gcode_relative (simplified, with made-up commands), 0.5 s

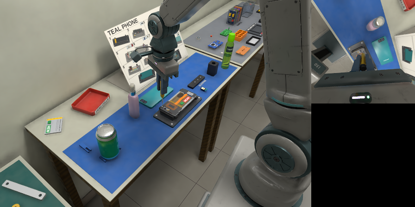R 451 -113 859, 0 0 -100, 89 -46 0, 14. Base. Camera 120 431 1359, 41 -62 -67, -84 -55 0

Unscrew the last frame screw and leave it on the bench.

G91 G1 X0.4 Y-2.3 Z-0.3 A-0.3 B0.1 C-63.9 S0.0
